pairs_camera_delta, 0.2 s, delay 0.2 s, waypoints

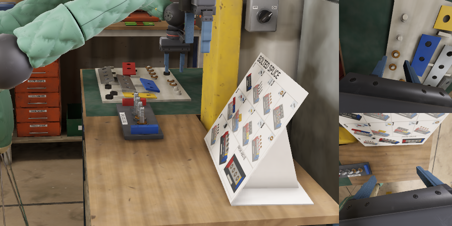R 66 -168 1351, -3 95 30, 28 30 -91, 110. L 18 -170 2178, -3 95 31, -99 2 -16, 46. Camera 581, 3 -95 -30

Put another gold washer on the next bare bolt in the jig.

R: position x=+0 y=+0 z=+0 rotation rx=-0.1 ry=+0.2 rz=+0.1 | L: position x=+0 y=+18 z=+6 rotation rx=+0.2 ry=+0.1 rz=-0.2
